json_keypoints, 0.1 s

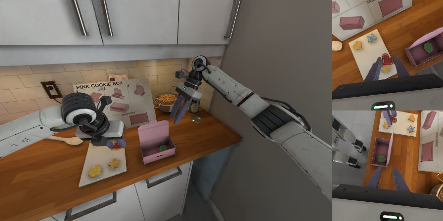R 570 -160 150, -5 42 -91, 99 13 0, 40. L 523 105 91, 40 -7 -92, -18 -98 0, 44. Base. Camera 157 -21 459, 83 -20 -52, -23 -97 0
{"right": {"points": [576.7, -210.5, 258.7, 540.5, -164.3, 149.8, 599.8, -156.4, 149.9]}, "left": {"points": [475.7, 112.6, 201.4, 517.7, 73.3, 91.3, 528.9, 135.9, 91.6]}, "base": [0.0, 0.0, 0.000]}

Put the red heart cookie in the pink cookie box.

{"right": {"points": [576.7, -210.5, 258.8, 540.6, -164.3, 149.9, 599.9, -156.4, 150.0]}, "left": {"points": [452.9, 70.5, 206.2, 499.0, 41.0, 95.9, 501.9, 95.7, 96.2]}}
